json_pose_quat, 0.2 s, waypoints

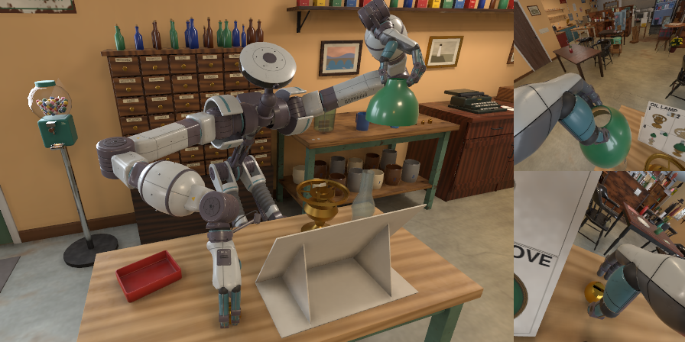R 788 -520 38, 0 0 -100, 89 -46 -1, 68, tips 22 12 153, 30 100 154, 6 102 155. L 676 168 533, 20 -32 -93, -86 -51 0, 55, tips 21 -20 153, 30 -94 155, 5 -95 154. Camera 1325 -767 676, -78 48 -41, 52 85 -1
{"right": {"position": [0.788, -0.520, 0.038], "rotation": [0.003, -0.856, -0.517, 0.001], "gripper": 0.068, "thumb": [0.022, 0.012, 0.153], "index": [0.030, 0.100, 0.154], "middle": [0.006, 0.102, 0.155]}, "left": {"position": [0.676, 0.168, 0.533], "rotation": [0.093, 0.853, -0.485, 0.169], "gripper": 0.055, "thumb": [0.021, -0.020, 0.153], "index": [0.030, -0.094, 0.155], "middle": [0.005, -0.095, 0.154]}}

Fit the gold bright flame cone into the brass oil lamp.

{"right": {"position": [0.787, -0.520, 0.024], "rotation": [0.002, -0.856, -0.517, 0.000], "gripper": 0.060, "thumb": [0.022, 0.016, 0.153], "index": [0.030, 0.095, 0.154], "middle": [0.006, 0.097, 0.155]}, "left": {"position": [0.676, 0.168, 0.535], "gripper": 0.040, "thumb": [0.024, -0.045, 0.149], "index": [0.029, -0.078, 0.151], "middle": [0.006, -0.086, 0.152]}}
